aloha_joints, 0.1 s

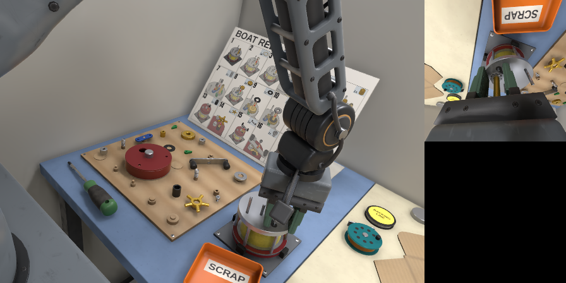R joints 20 40 108 0 33 -47, 473 -147 80, 0 0 -100, -45 89 0, 30. Torso joints 519. Base. Camera 58 -277 455, 70 49 -52, 64 -75 15
[0.344, 0.696, 1.879, 0.007, 0.569, -0.819, 0.32, 0.519, 0.000, 0.000, 0.000]

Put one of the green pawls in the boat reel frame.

[0.344, 0.672, 1.884, 0.007, 0.588, -0.819, 0.32, 0.519, 0.000, 0.000, 0.000]
